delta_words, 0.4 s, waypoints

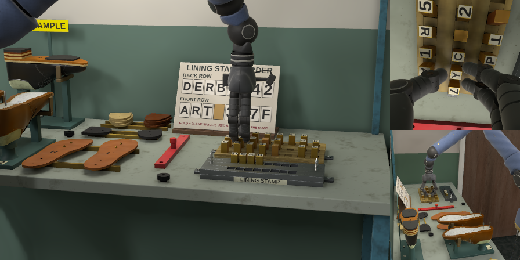R 118 437 1638, 0 100 0, -18 0 -98, 23, tips 0 -24 176, 15 22 178, -15 22 178. Base. Camera 1294, 0 25 97, 100 1 0

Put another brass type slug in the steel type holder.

R down 4 tipaway 0 close 1t500501500i500500500m500500500 B500500500
